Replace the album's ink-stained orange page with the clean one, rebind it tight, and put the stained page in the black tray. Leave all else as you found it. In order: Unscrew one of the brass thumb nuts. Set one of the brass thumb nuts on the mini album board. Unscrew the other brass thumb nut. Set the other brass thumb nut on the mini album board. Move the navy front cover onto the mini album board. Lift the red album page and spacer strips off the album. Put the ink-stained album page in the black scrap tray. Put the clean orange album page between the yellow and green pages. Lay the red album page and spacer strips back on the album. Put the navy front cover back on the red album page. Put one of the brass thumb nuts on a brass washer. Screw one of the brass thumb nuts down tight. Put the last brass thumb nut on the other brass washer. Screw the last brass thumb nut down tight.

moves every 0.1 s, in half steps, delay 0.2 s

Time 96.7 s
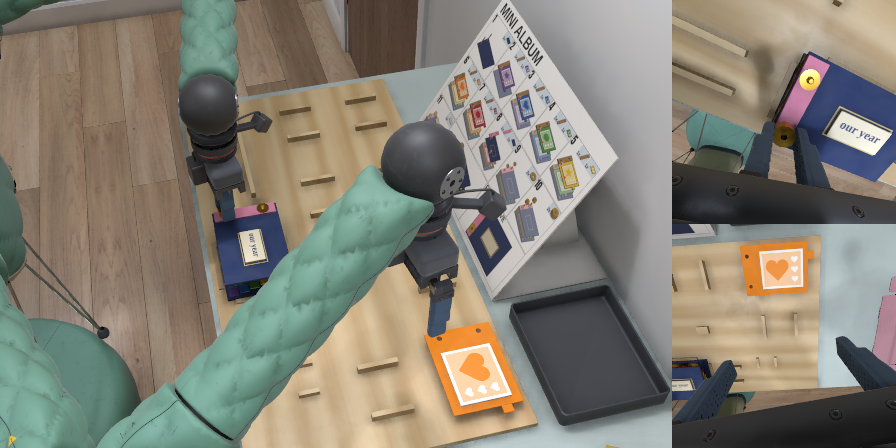C546 R519710419500600500539500408110e427708351 L450752498500600500550500413022e427685622

L497496501500388500500
L497496501500416500500
L497496501500462500500
hold
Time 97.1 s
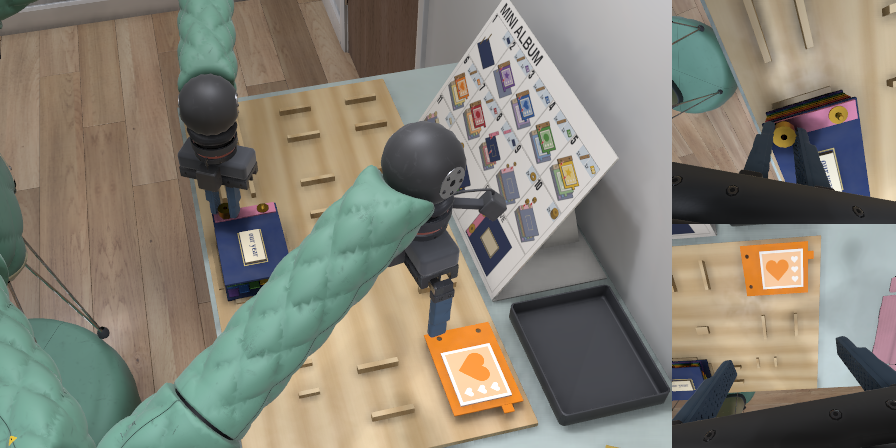C546 R519710419500600500539500408110e427708351 L450752498500600500597500477022e425678621

hold
hold
L497496501500500500514
hold
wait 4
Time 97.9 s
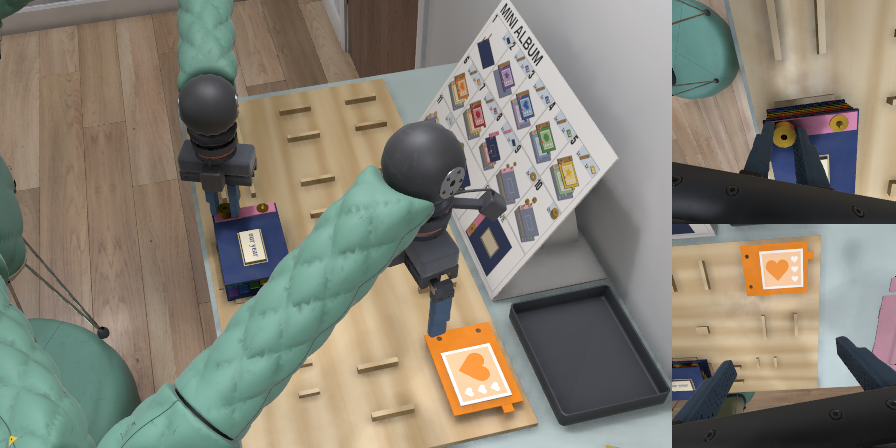C546 R519710419500600500539500408110e427708351 L450752498500600500599500486022e425676621

L499498502500506500500
L499498502500542500500
L497498501500584500500
L497498501500606500500
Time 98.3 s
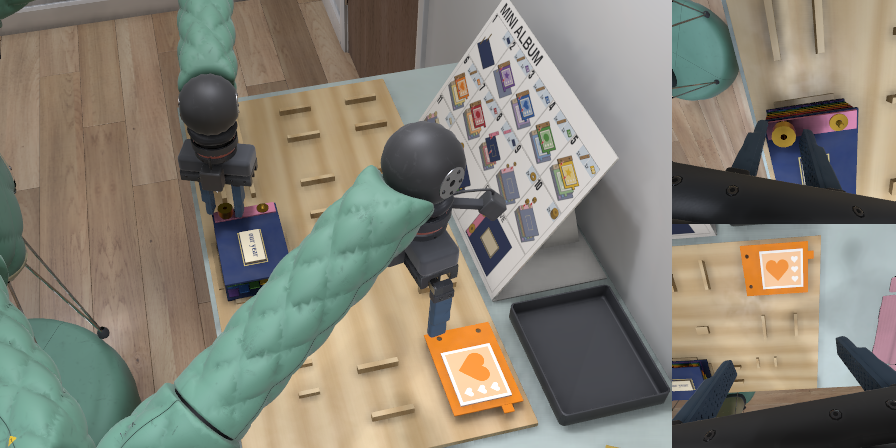C546 R519710419500600500539500408110e427708351 L450752498500600500598500481036e425676621

L496498502500610500500
L496496502500610500500
L497496501498612499500
L497498501498612499500
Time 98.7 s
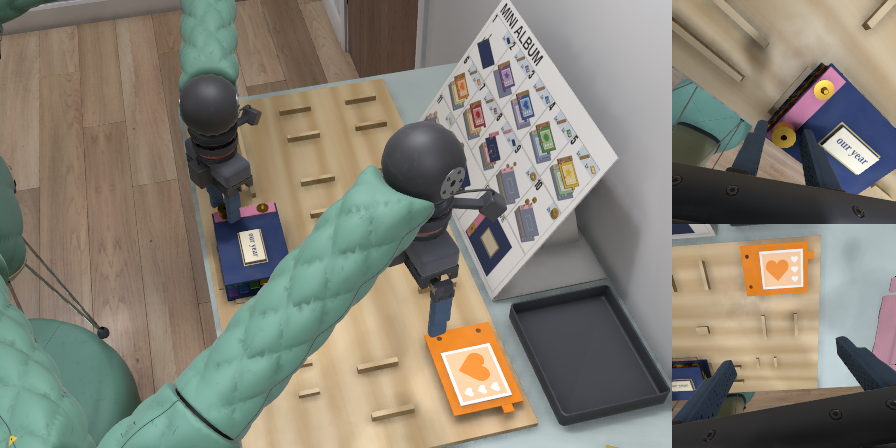C546 R519710419500600500539500408110e427708351 L450752498499600500557501418036e427683622

L497498501500610500500
L497498501500610500500e508528495
L497498501500610500500
L497496501498612499500
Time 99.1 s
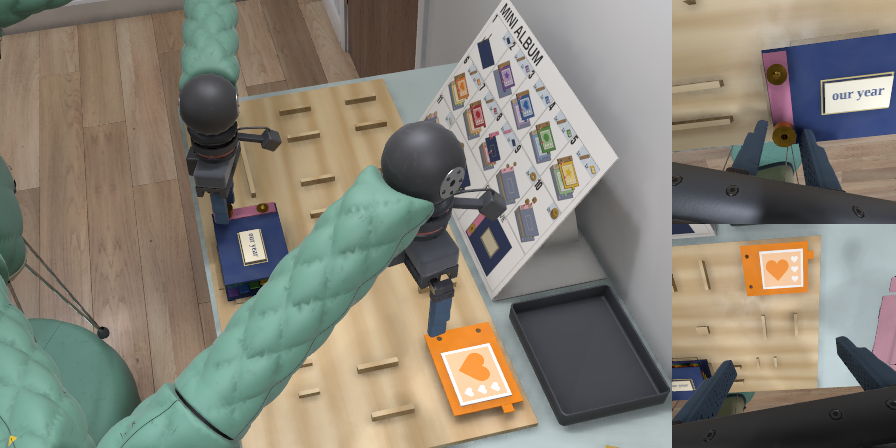C546 R519710419500600500539500408110e427708351 L450752498499600500479500402036e428690622

L497496501498612499500
L497498501500614500500
L497498501501612498500
L497496501500610500500
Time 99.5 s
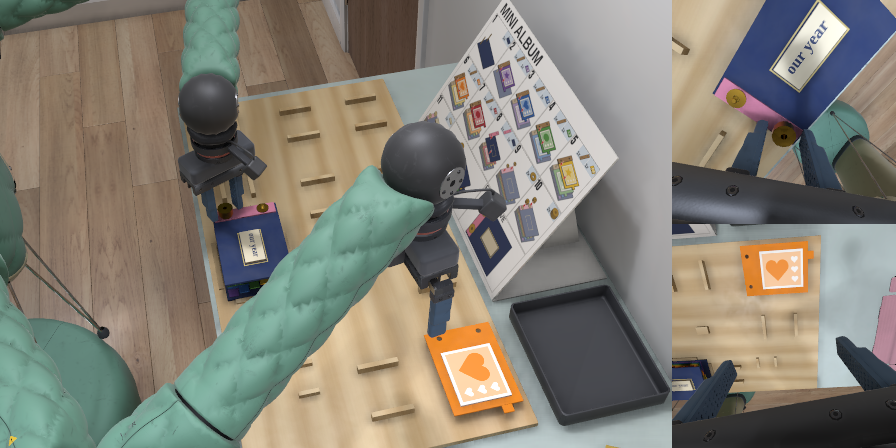C546 R519710419500600500539500408110e427708351 L450752498500600500420500440036e429695623

L497496501500610500500
L499498502500610500500
L497498501500612500500
L497498501500614500500
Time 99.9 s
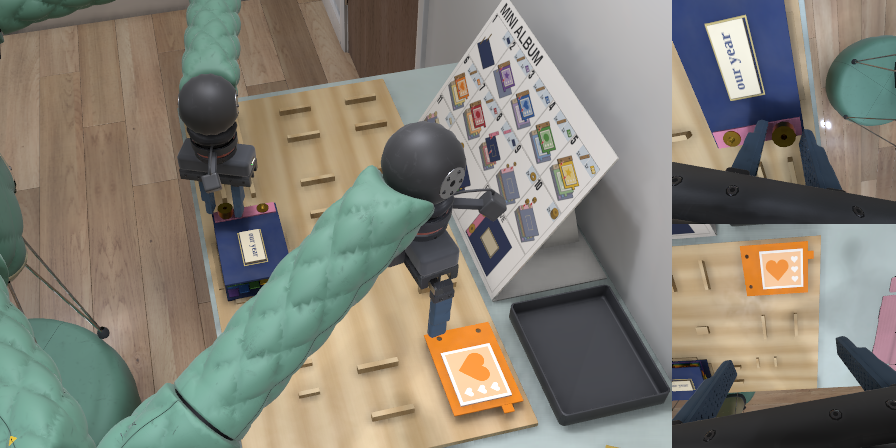C546 R519710419500600500539500408110e427708351 L450752498500600500404500528036e429700623

L497498501500610500500
L497496501500610500500
L497496501500612500500
L497498501500612500500
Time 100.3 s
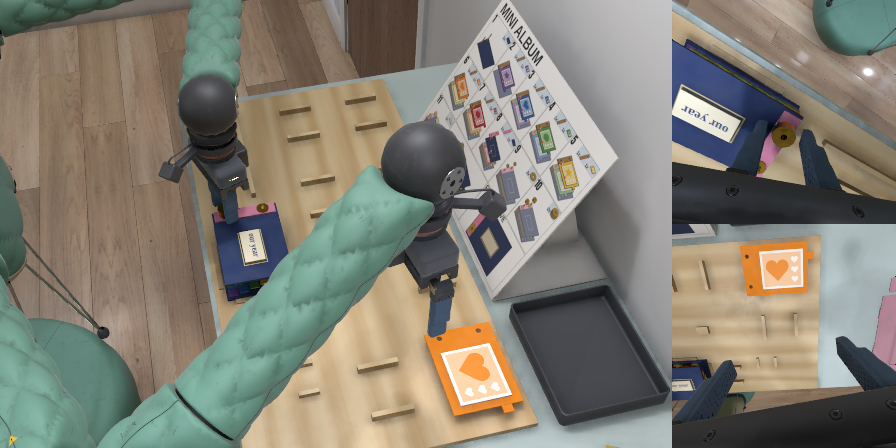C546 R519710419500600500539500408110e427708351 L450752498500600500447500585036e430704622

L497498501500612500500
L497496501500612500500
L499496502500606500500
L499498502500572500500
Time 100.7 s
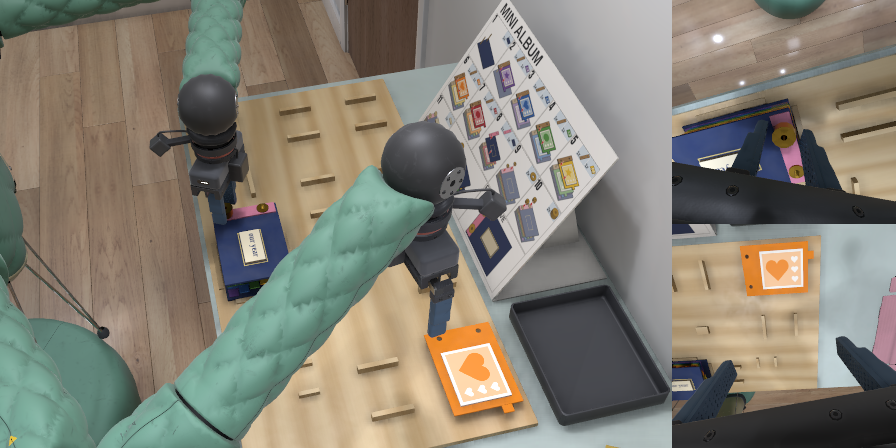C546 R519710419500600500539500408110e427708351 L450752498500600500536500593036e430707622

L497498501500528500500
hold
hold
L497498501500498500464
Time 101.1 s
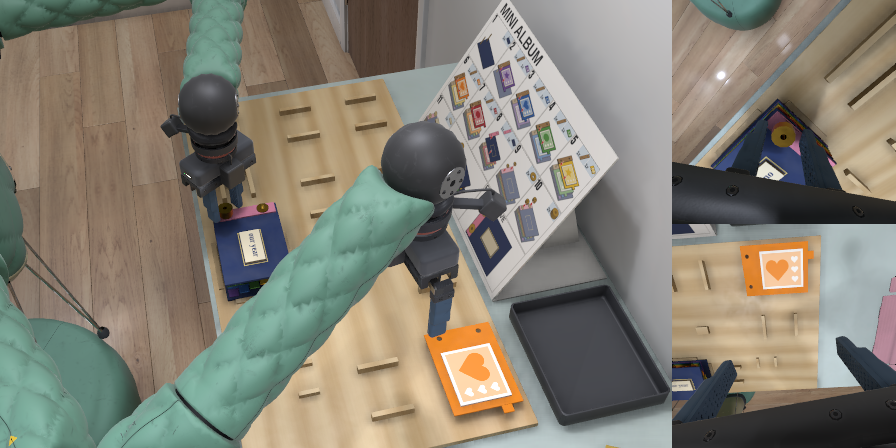C546 R519710419500600500539500408110e427708351 L450752498500600500571500570036e430709622

hold
hold
hold
hold
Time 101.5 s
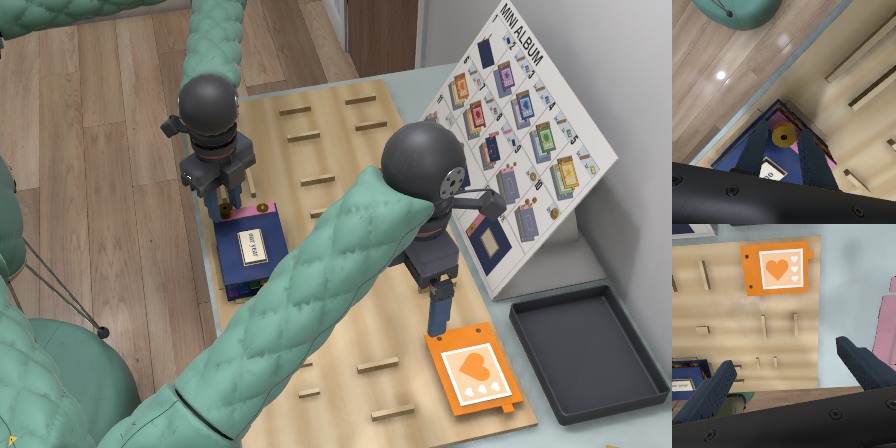C546 R519710419500600500539500408110e427708351 L450752498500600500571500571024e430709622

hold
L497496501500496500500
L497496501500460500500
L497496501500418500500
L497496501500396500500e500486500
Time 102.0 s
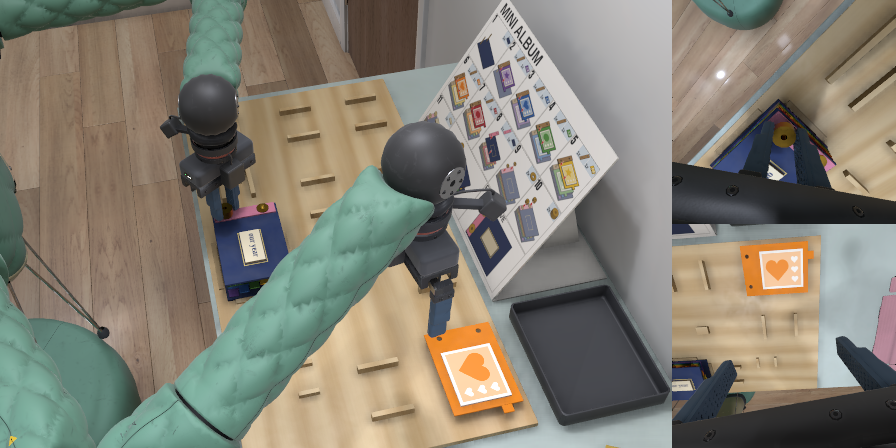C546 R519710419500600500539500408110e427708351 L450752498500600500568500574023e430709622

L497496501500390500500
L497496501501390498500
L499496502500390500500
L499496502500390500500
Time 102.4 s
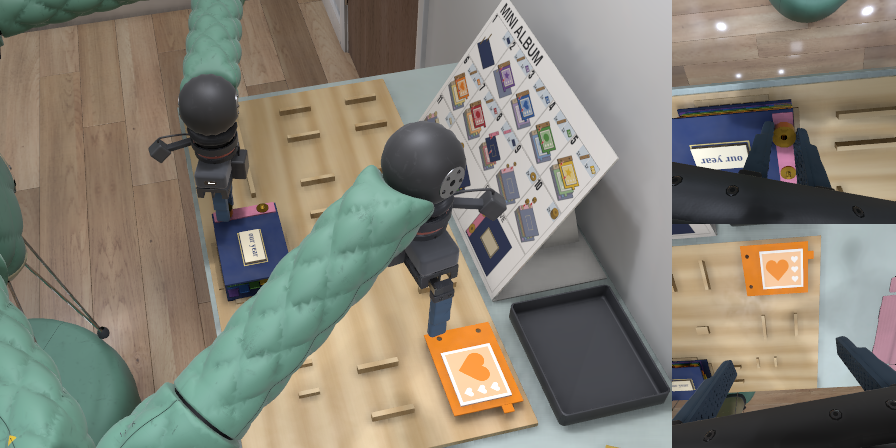C546 R519710419500600500539500408110e427708351 L450752498500600500498500600023e430706622

L497496501500392500500
L497496501501390498500
L497496501500392500500
L497496501500390500500
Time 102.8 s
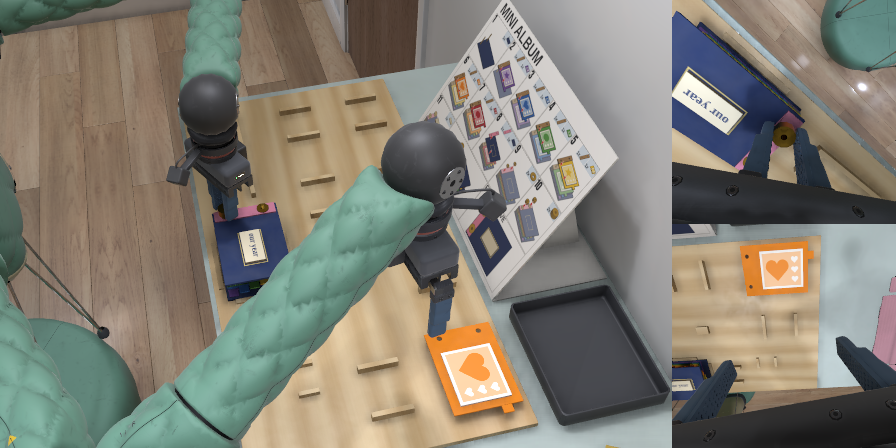C546 R519710419500600500539500408110e427708351 L450752498500600500433500575023e430703623

L497496501500390500500
L497496501500390500500
L497496501500388500500
L497496501500392500500
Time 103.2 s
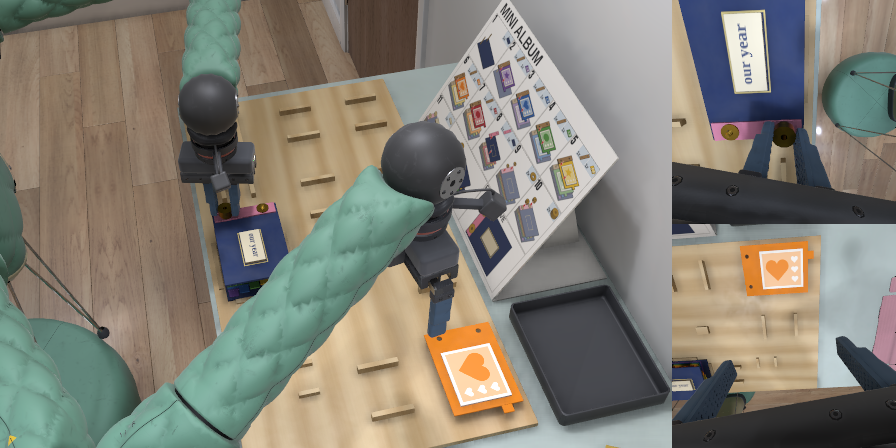C546 R519710419500600500539500408110e427708351 L450752498500600500400500493023e429699623

L497496501500392500500e499478495
L499496502500390500500
L499496502500388500500
L496496502500392500500
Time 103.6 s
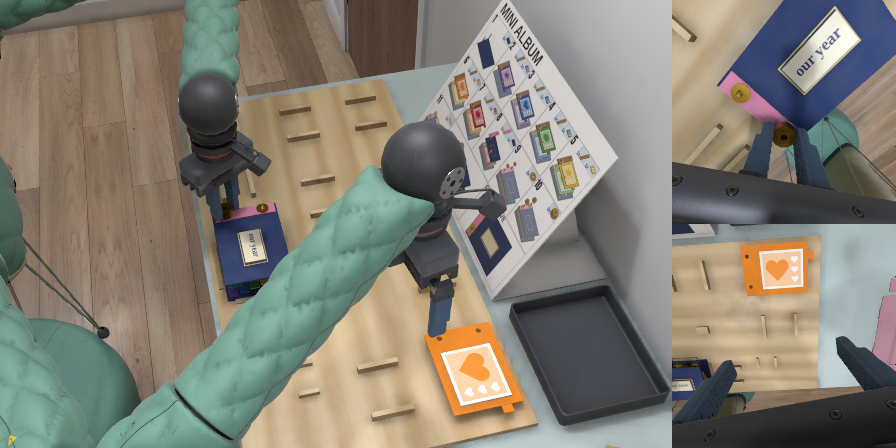C546 R519710419500600500539500408110e427708351 L450752498500600500428500431023e429694623

L497496501500392500500
L497496501500390500500
L497496501500394500500
L497492501500430500500
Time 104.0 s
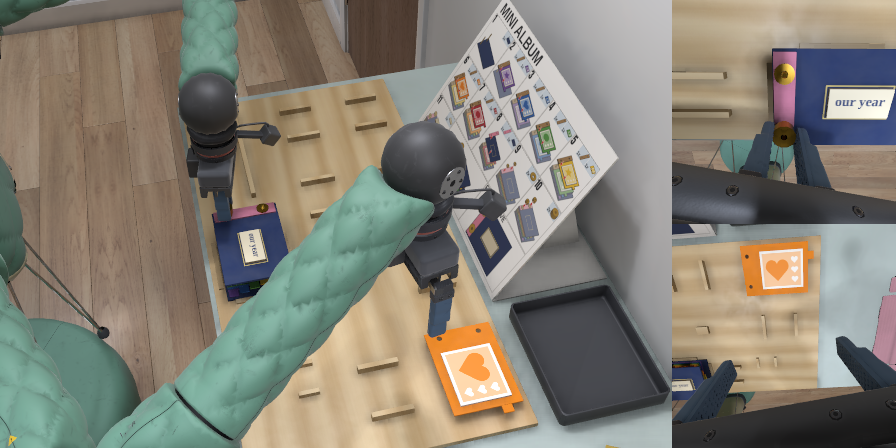C546 R519710419500600500539500408110e427708351 L450751498500600500511500401023e428689622

L497488501500472500500
L497490501
hold
L499496502500500500500
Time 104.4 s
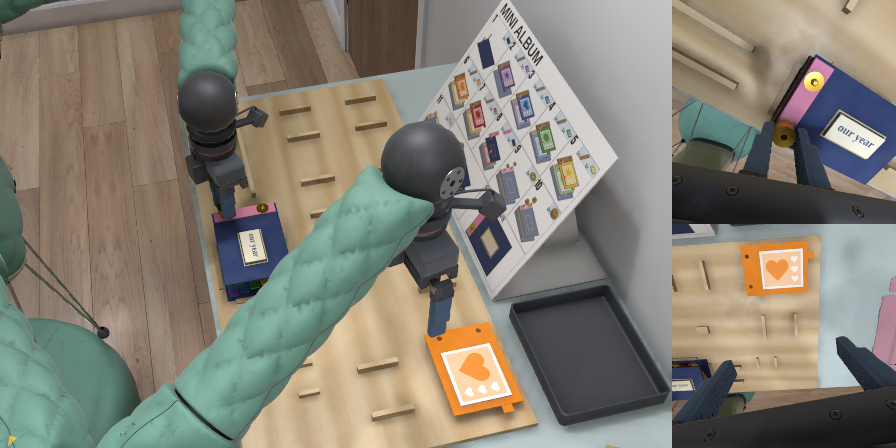C546 R519710419500600500539500408110e427708351 L450750498500600500550500414023e427684622

hold
L497496501
L497492501
L499488502500502500500
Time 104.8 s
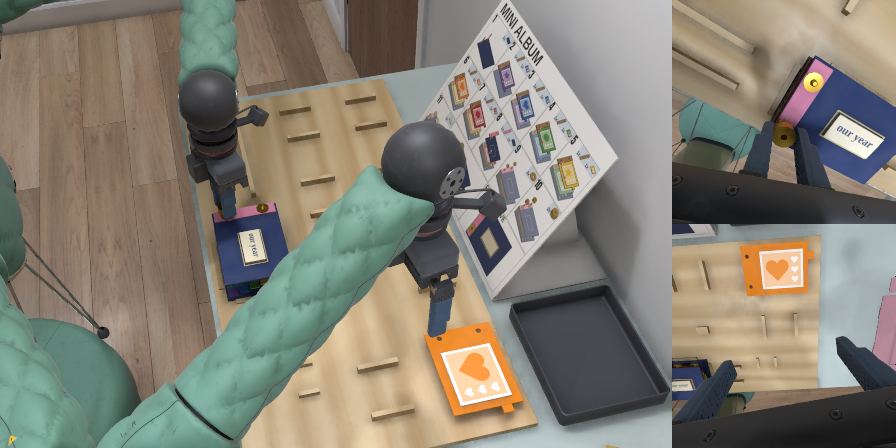C546 R519710419500600500539500408110e427708351 L450750498500600500550500414023e427684622

L514484499500522500500
L535480493500548500500
L562484486500572500500
L580494482501584498500
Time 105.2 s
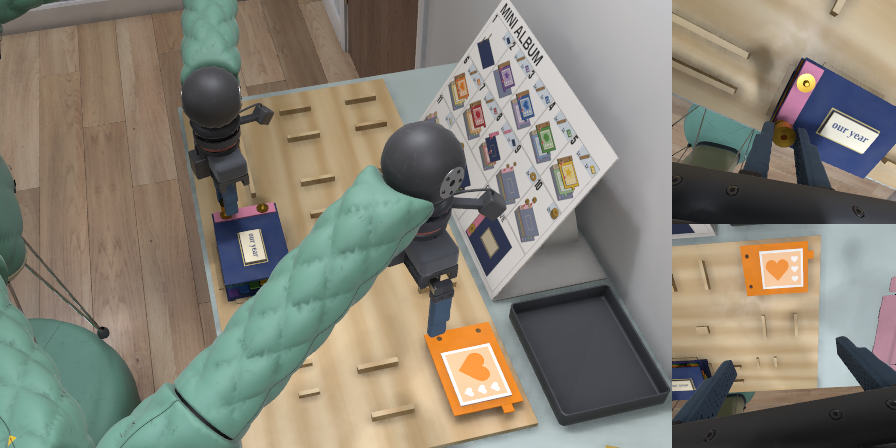C546 R519710419500600500539500408110e427708351 L452748498500600500540500408023e427684622

L593498481499590497500
L593496481499588497500
L592496482498590499500
L589500483498592499500
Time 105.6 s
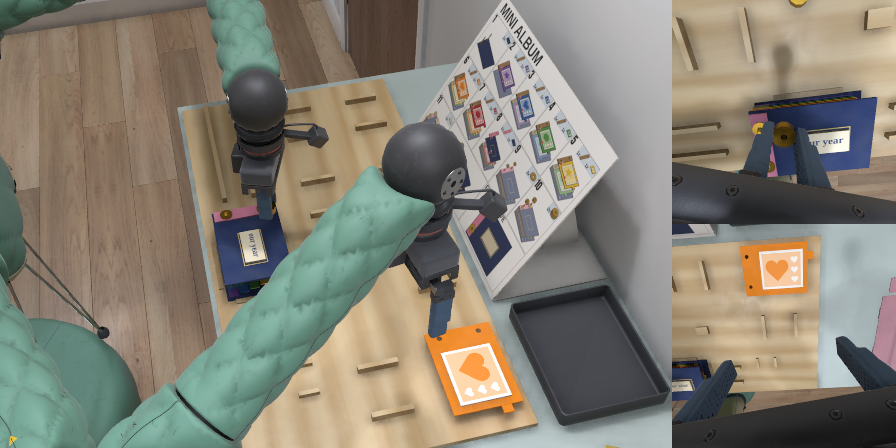C546 R519710419500600500539500408110e427708351 L470747494499600500480500402023e430690615

L570518488499586497500
L537542492499578497500
L513552498499566497500
L502550501500554500500
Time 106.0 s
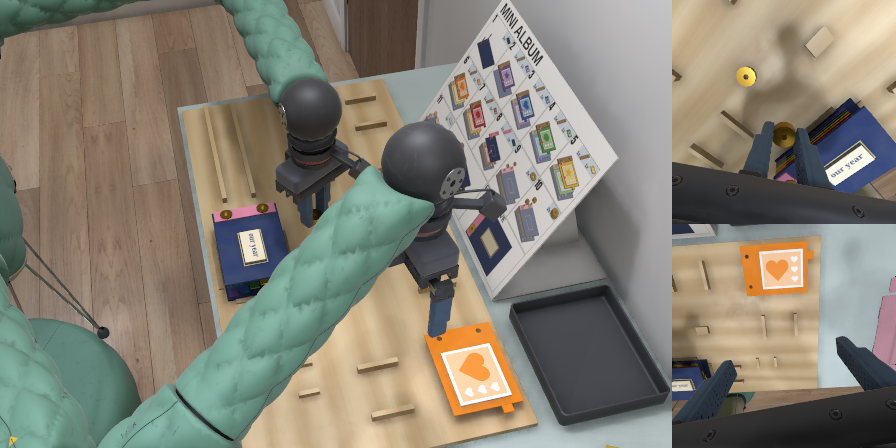C546 R519710419500600500539500408110e427708351 L487750491499600500425499434023e434696606

L499532502500536500500
hold
L497500501
hold
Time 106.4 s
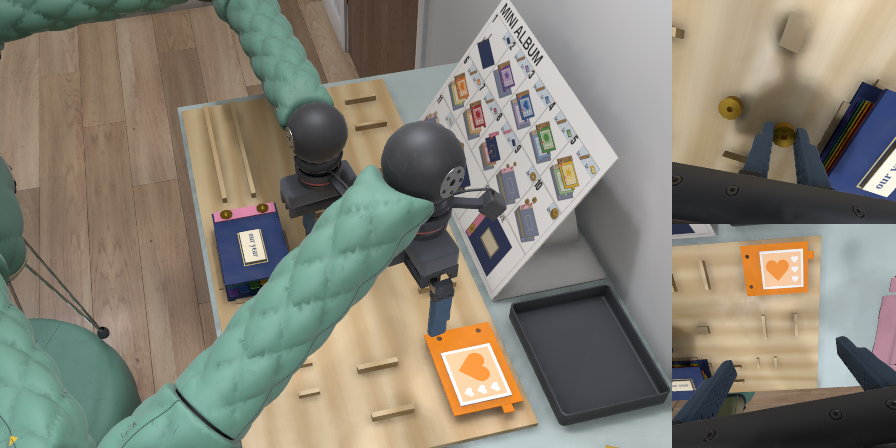C546 R519710419500600500539500408110e427708351 L488759491499600500407499464023e435703605

hold
L497508501
L497524501
L497524501
L497510501
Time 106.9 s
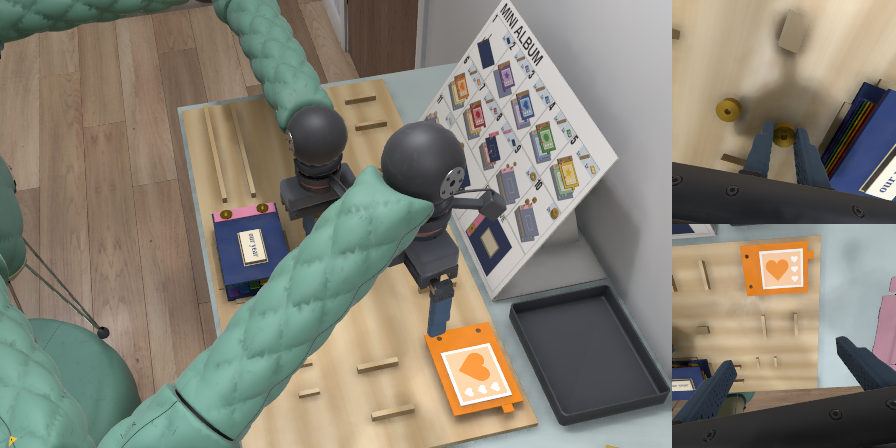C546 R519710419500600500539500408110e427708351 L488760490499600500407499463023e435703606

hold
hold
L497496501498502499526
hold
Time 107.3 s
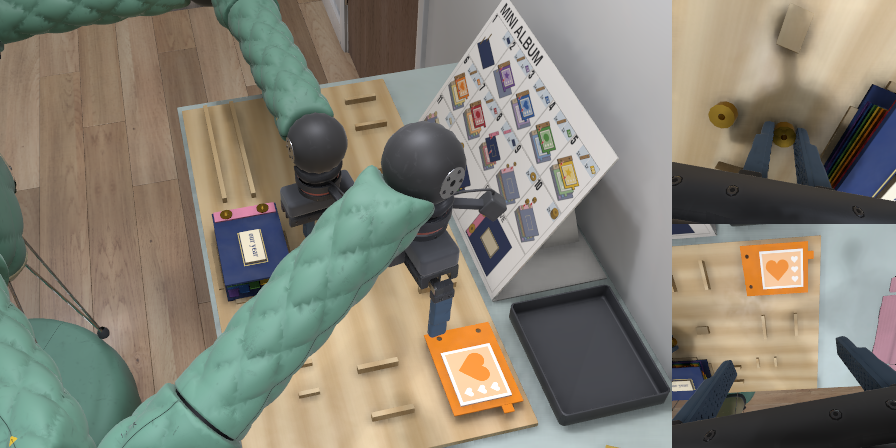C546 R519710419500600500539500408110e427708351 L488764490499600500407500463023e435705606

L497498501500500500500
L497498501
hold
L497488501
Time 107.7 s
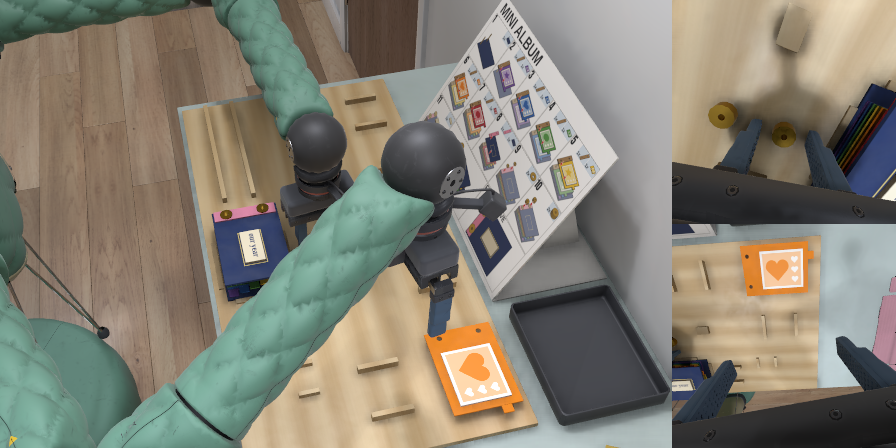C546 R519710419500600500539500408110e427708351 L488764490500600500407500464049e435705606

L497476501
L497458501
L499446502501504498500
L495436501501506498500
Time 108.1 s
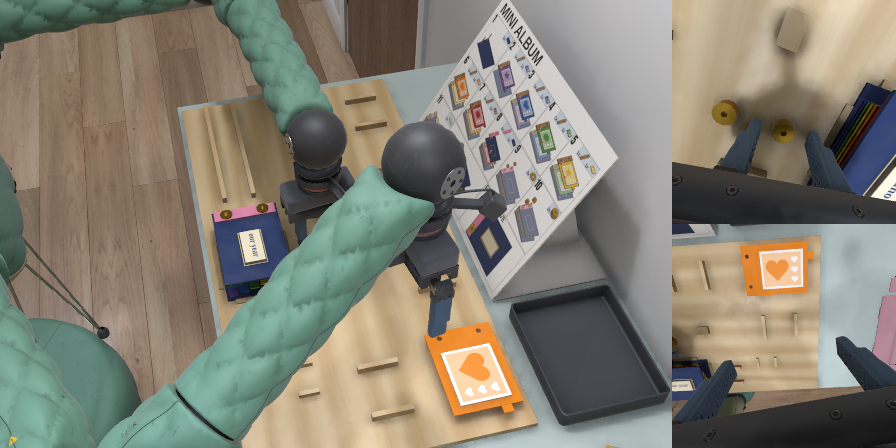C546 R519710419500600500539500408110e427708351 L488761490499600500407499464049e435704606

L486434501500508500500
L460446504500508500500
L429472506500508500500
L404490508500510500500
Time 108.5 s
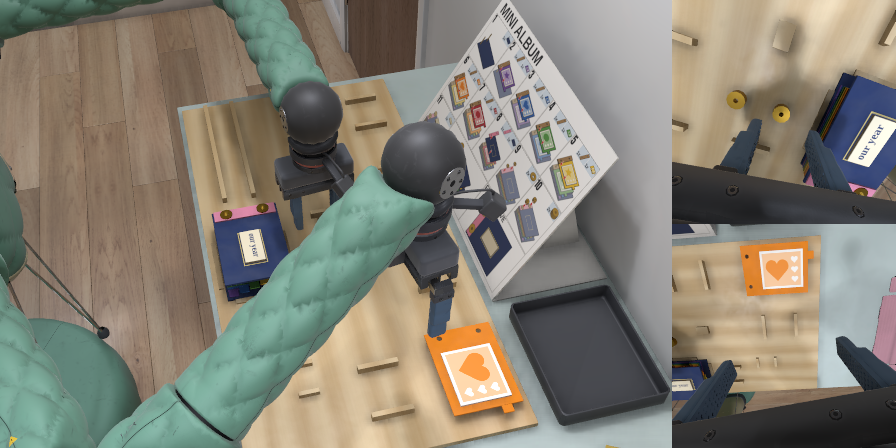C546 R519710419500600500539500408110e427708351 L486748490500600500405500468049e434698606

L397496509499510502500
L408500506499508502500
L427500505500506500500
L451500504
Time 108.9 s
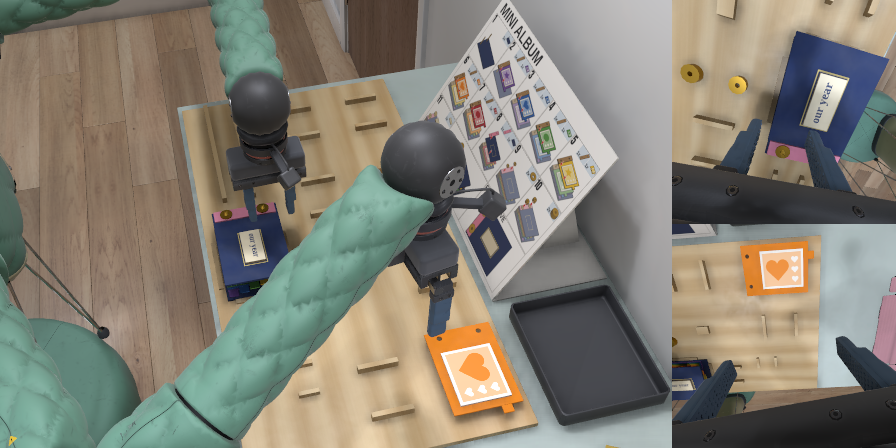C546 R519710419500600500539500408110e427708351 L467746492500600500403500475049e432695613

L477498503
hold
hold
L497496501500500500540
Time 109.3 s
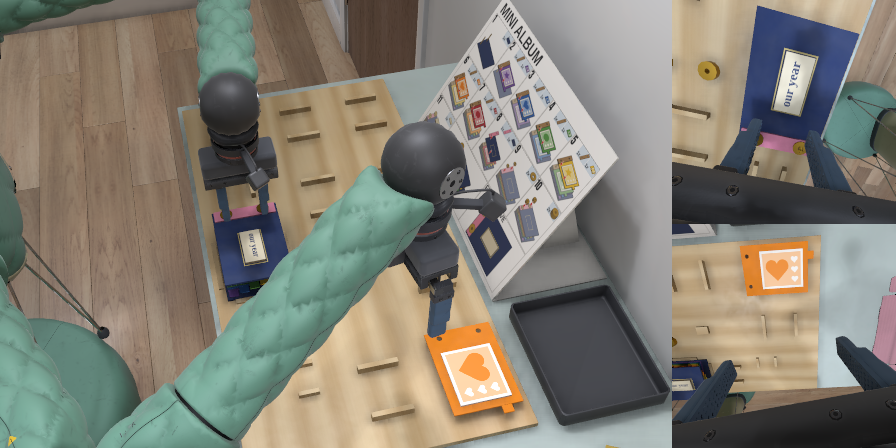C546 R519710419500600500539500408110e427708351 L459747492501600500403501477049e431695616

L497496501500500500540
L497496501500500500540
L497498501500500500540
L497498501500500500531
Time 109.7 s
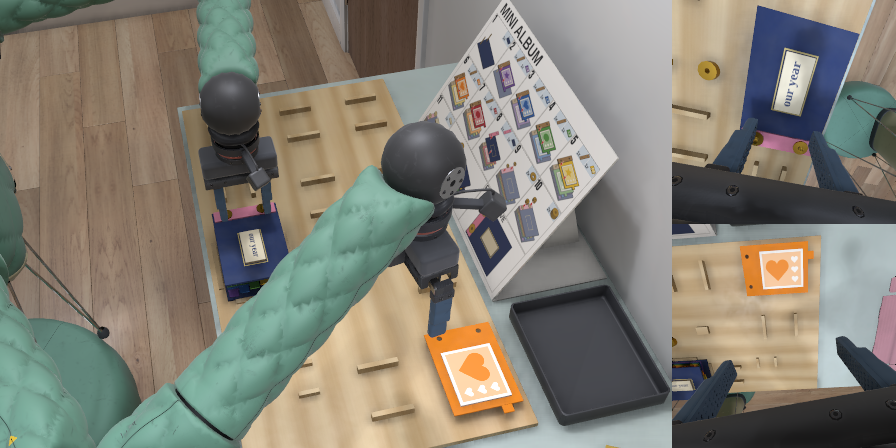C546 R519710419500600500539500408110e427708351 L459747492500600500403500477068e431695616

hold
hold
hold
hold
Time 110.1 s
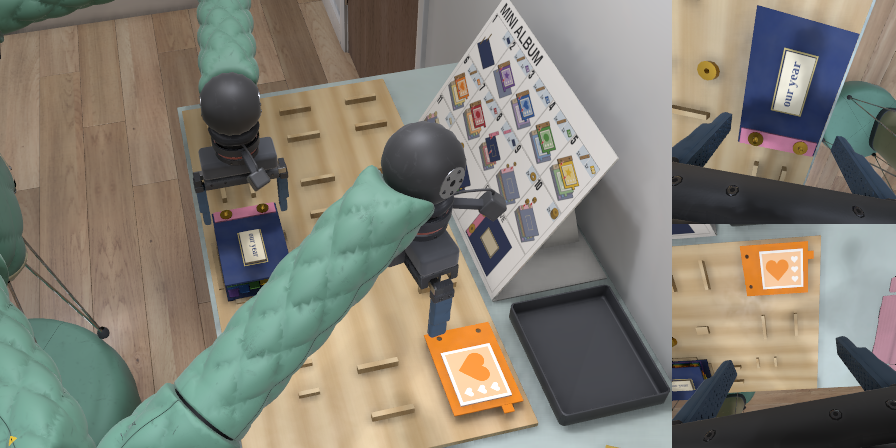C546 R519710419500600500539500408110e427708351 L459747492500600500403500477110e431695616

L499508502
L499526502500502500500
L497538501
L497540501
L497526501
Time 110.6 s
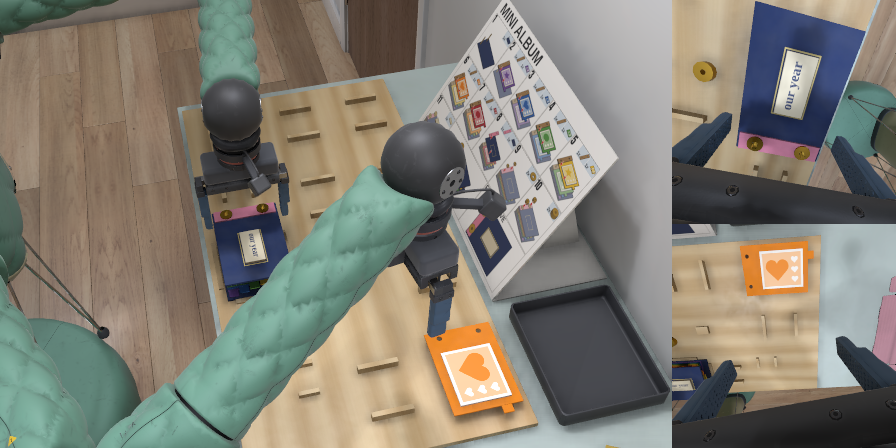C546 R519710419500600500539500408110e427708351 L459751492500600500403500477110e431697616

L497510501
hold
hold
L497496501500500500460
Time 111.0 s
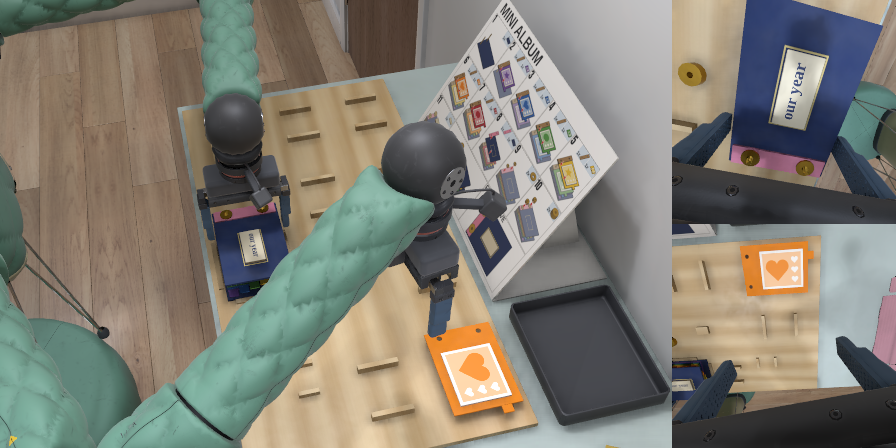C546 R519710419500600500539500408110e427708351 L459756492500600500403500478110e432700616

L497496501500500500460
L497496501500500500460
L497498501500500500460
L497496501500500500490
L497490501500500500490
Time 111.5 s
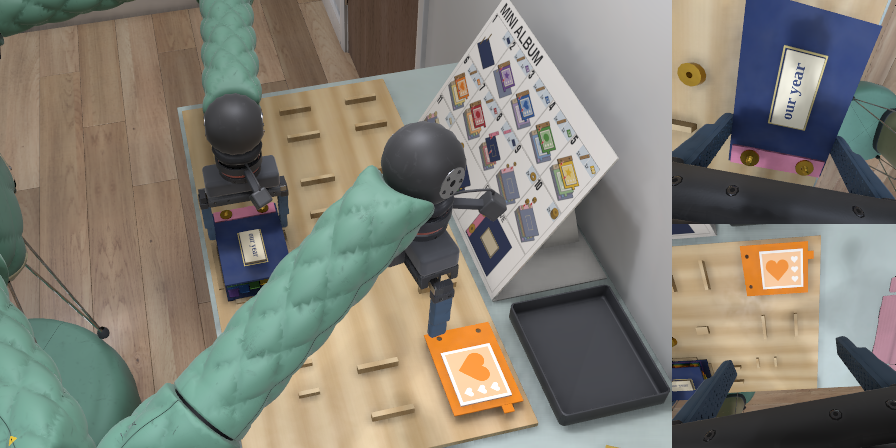C546 R519710419500600500539500408110e427708351 L459756492500600500403500478105e432700616

L499482502500500500490
L499474502
L497472501
L496468507
L494466518
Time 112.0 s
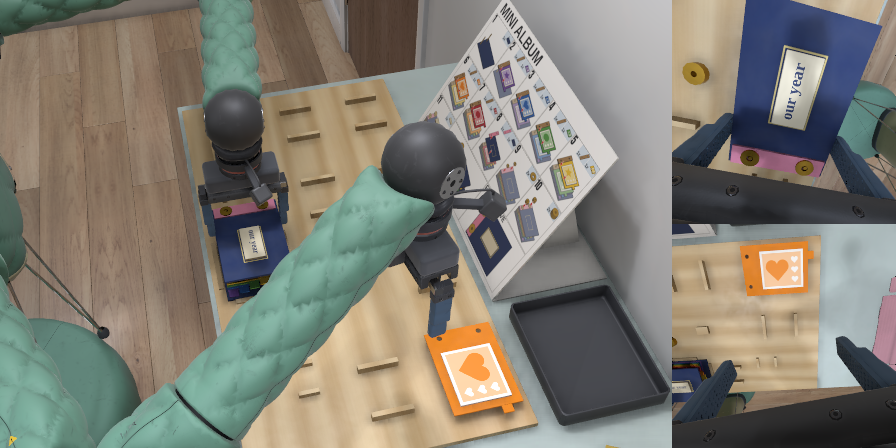C546 R519710419500600500539500408110e427708351 L459753492500600500403500478105e432699616

L488474539
L482488561
L479494578
L478496587
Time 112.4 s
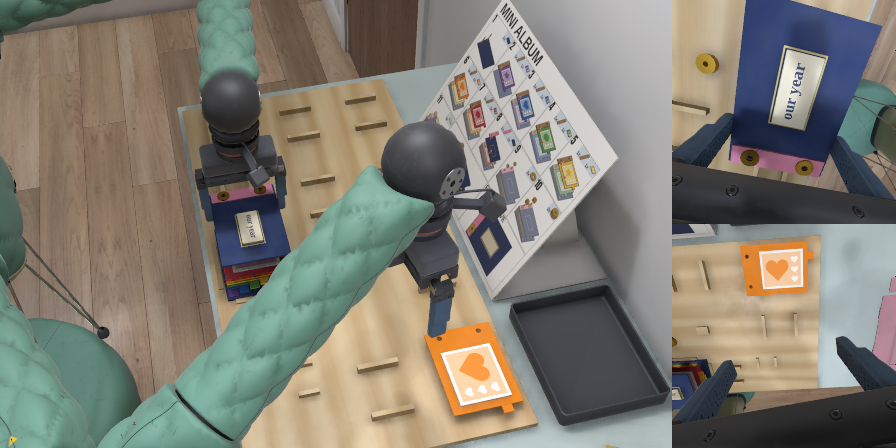C546 R519710419500600500539500408110e427708351 L458748495500600500403500478105e430696620

L478496587
L478498587
L477498586
L477496589e455506576
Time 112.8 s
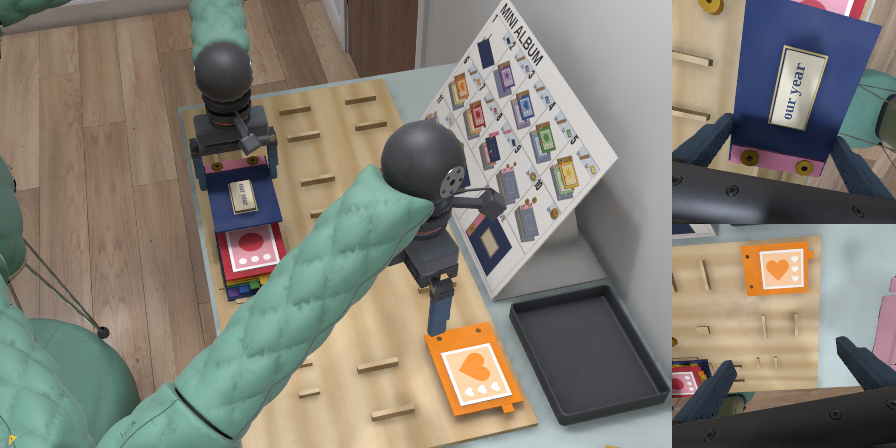C546 R519710420500600500539500408110e427708351 L454747514500600500403500478105e423697636

L477496589e453504572
L478498587
L481516570
L488538544
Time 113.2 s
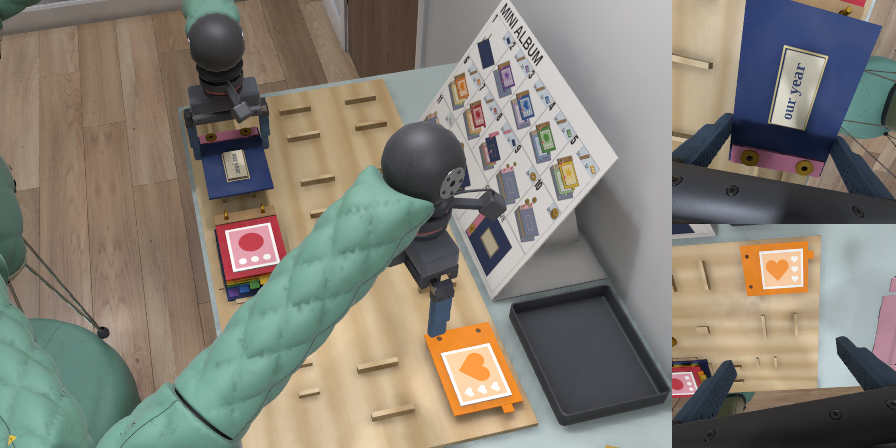C546 R519710419500600500539500408110e427708351 L449747533500600500403500478105e413697653

L492546521
L498538508
L497524501
hold
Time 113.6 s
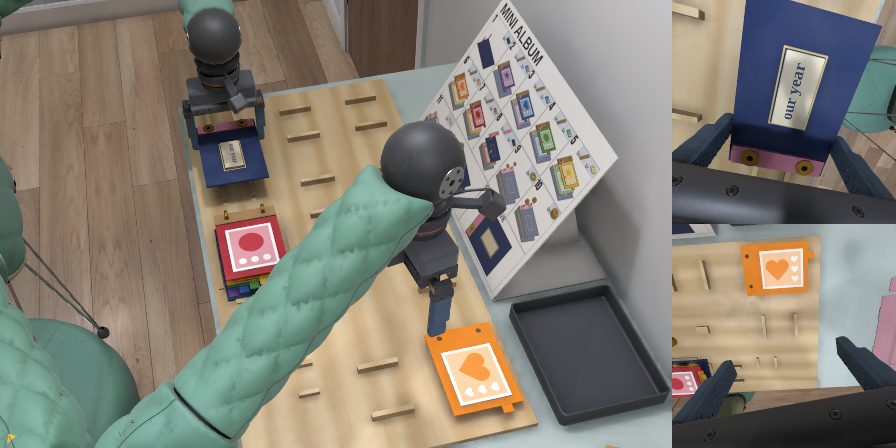C546 R519710419500600500539500408110e427708351 L447754543500600500403500478105e406702662

hold
hold
L497498501
L499506502
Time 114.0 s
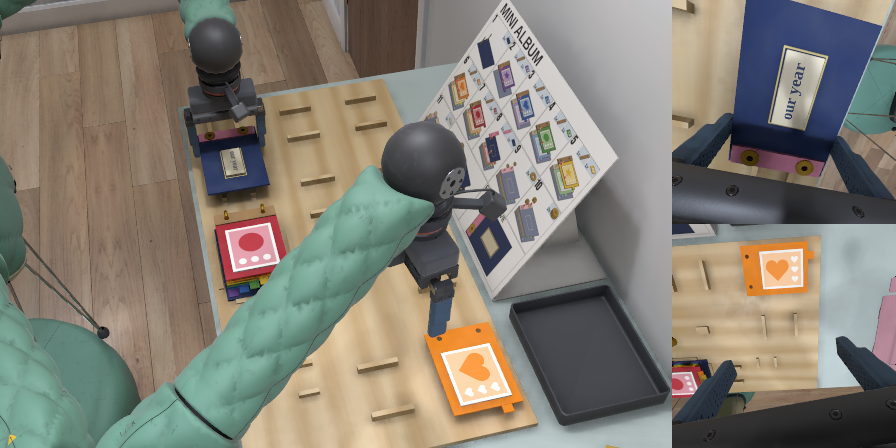C546 R519710419500600500539500408110e427708351 L447758543500600500403500478105e406704662

L497516501
L497518501
L497514501
L497508501
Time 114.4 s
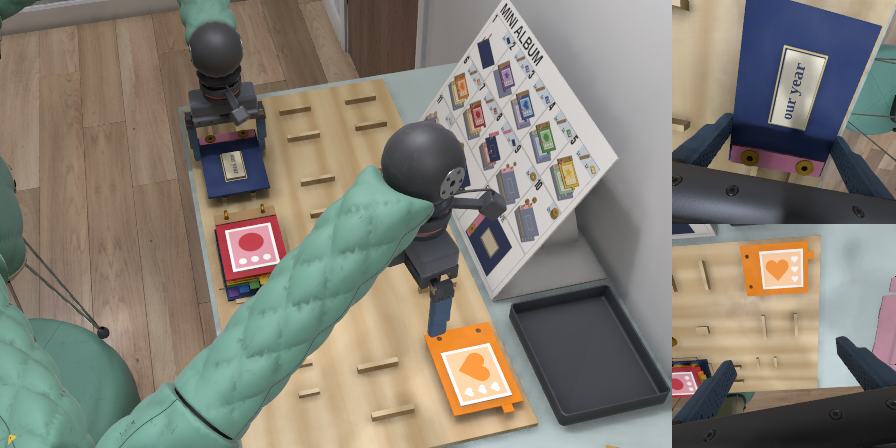C546 R519710419500600500539500408110e427708351 L447760543499600500403500478105e406705663

hold
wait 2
L497498501500500500514
hold
hold
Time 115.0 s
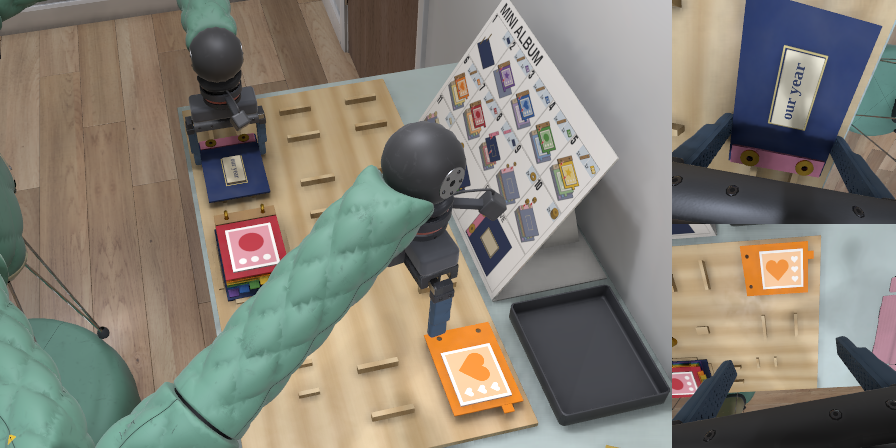C546 R519710419500600500539500408110e427708351 L447762543500600500403500478105e406707663

hold
L499488502
L499474502
L497458501
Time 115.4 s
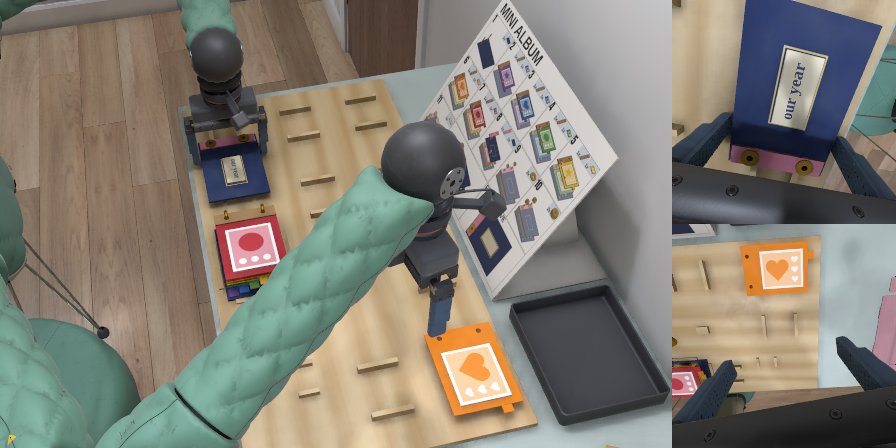C546 R519710419500600500539500408110e427708351 L447762543500600500403500478110e406707663

L498444499
L500440488e509466485
L505442468
L511460442
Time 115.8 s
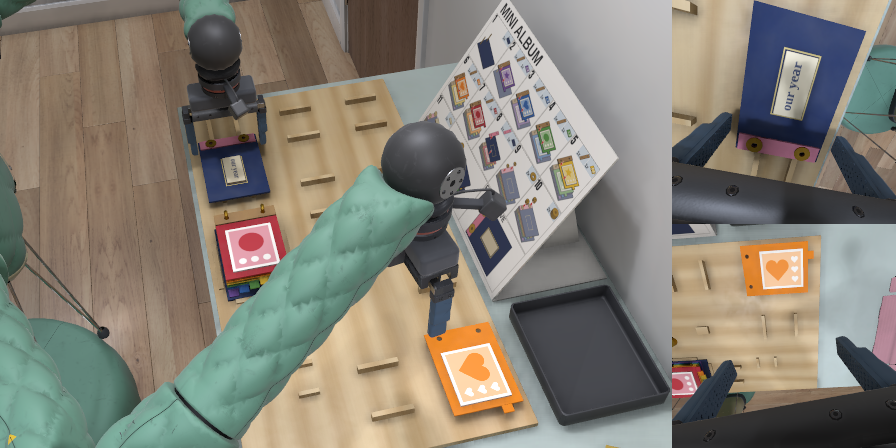C546 R519710419500600500539500408110e427708351 L447755543499600500403500478110e406703662

L517482420
L520494403
L520500400
L520500400
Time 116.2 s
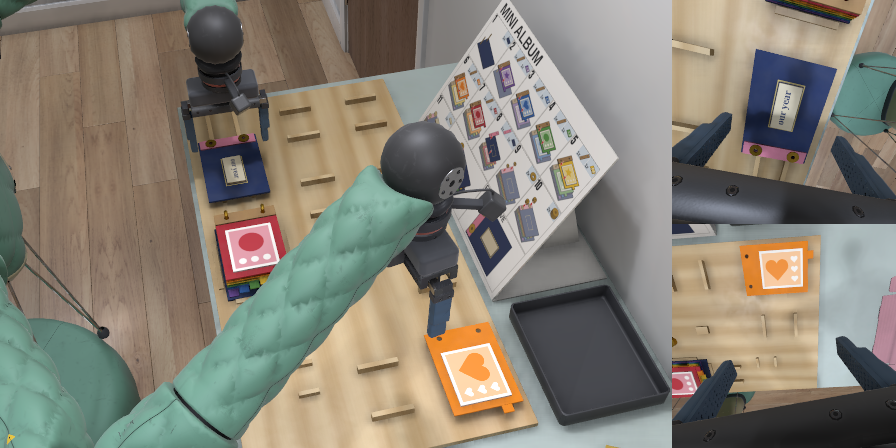C546 R519710419500600500539500408110e427708351 L450746532499600500403499478110e413697652

L520498400
L517498412
L512498428
L510498452
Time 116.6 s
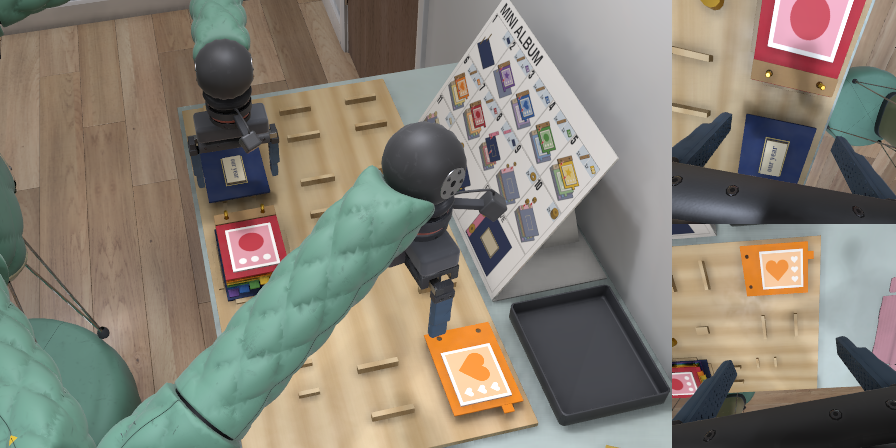C546 R519710419500600500539500408110e427708351 L455747510499600501403499477110e425696632

hold
hold
L496496502
hold
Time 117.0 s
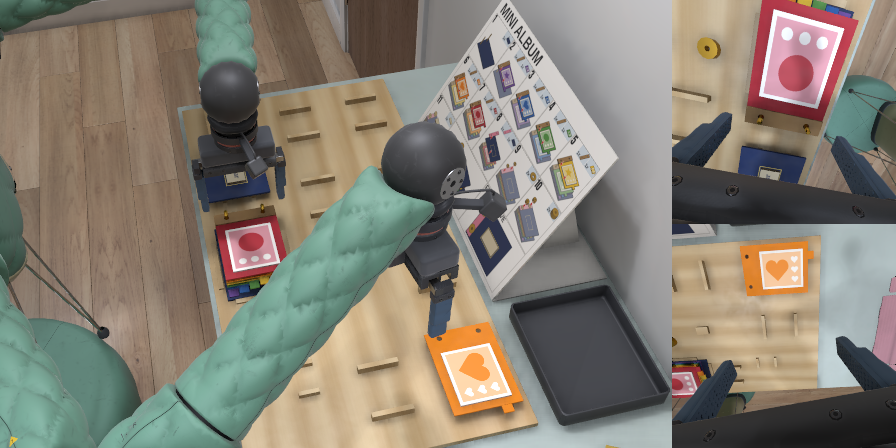C546 R519710419500600500539500408110e427708352 L457747499499600501403499477110e429696622

L497508498
L498530499498498499500
L497542501
L496544502
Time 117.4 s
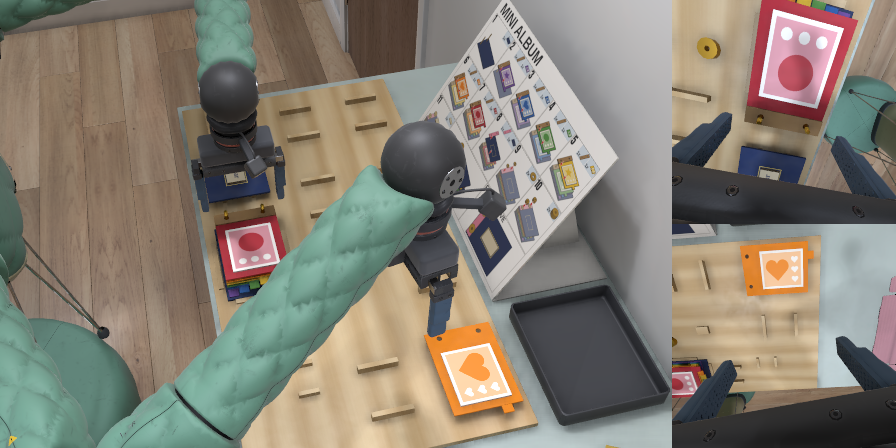C546 R519710419500600500539500408110e427708351 L457748499499600500403500478110e429696622

L497530501
L497514501
hold
hold
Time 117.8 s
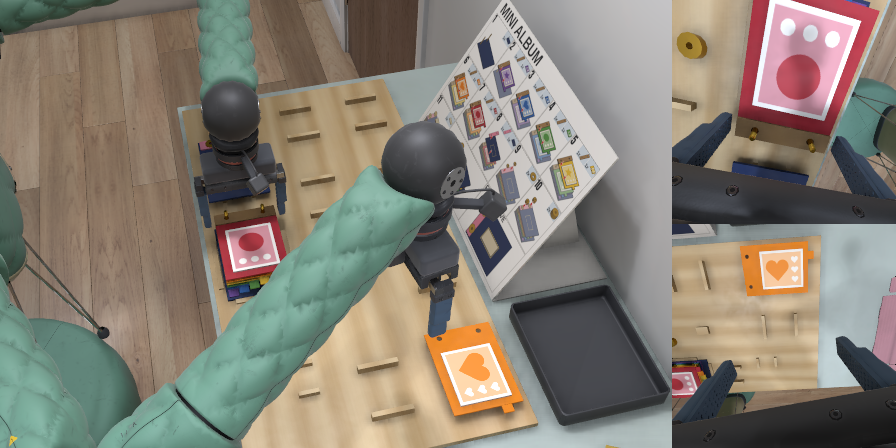C546 R519710419500600500539500408110e427708351 L457756499500600500403500477110e430701622

hold
L499496502500500500460
L499496502500500500460
L497498501500500500460
L497498501500500500460
